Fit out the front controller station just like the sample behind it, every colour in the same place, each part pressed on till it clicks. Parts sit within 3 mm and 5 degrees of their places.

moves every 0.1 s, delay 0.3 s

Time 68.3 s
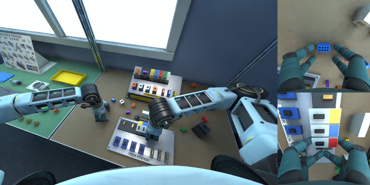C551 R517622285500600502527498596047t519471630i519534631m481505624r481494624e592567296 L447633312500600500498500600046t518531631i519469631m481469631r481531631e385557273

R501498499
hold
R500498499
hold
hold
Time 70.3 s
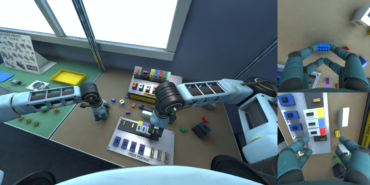C551 R524602292500600501548499588069t519458631i519543631m481540631r481460631e600558293 L449628312500600500498500600021t518518630i519481631m481495625r481505625e385556272

R559476558503549502500e519492478 L549458478500507500500e526482529
R559490558504549501500e520496475 L554468476499508500500
R559496558505549501500e514498481 L555478475499508500500
R559499558506549500500e509498487 L556488475499508500500
R558500558506549499500e503500496 L556495474499508499500
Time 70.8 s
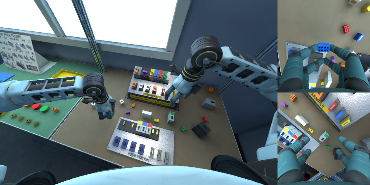C551 R548585317498600505593500535068t519458631i519542631m481541631r481458631e614551279 L465610304500600501506499600021t518518630i519481631m481495626r481505626e392548282

R557501558507549498500e499500503 L555499474499508499500
R557505558507550497500e495501508 L555500475500508499500
R557517558506550497500e491502514 L555501475500508499500
R557531558505549497500 L554500475500507499500
R557544558504549496500 L548500477500506499500
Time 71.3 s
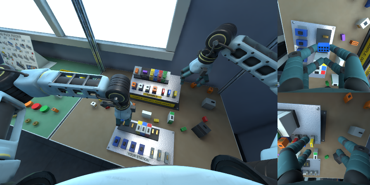C551 R573586342504599511593500464068t519458631i519542631m481541631r481458631e615551276 L489607294499600500518500598021t518518630i519481631m481495626r481505626e413546295

R554552556504547496500 L540500481500506499500
R545553546503539496500 L527502487
R533550533503529496500 L515503492
R519538518503517497500 L505505495
R509524507 L501506497
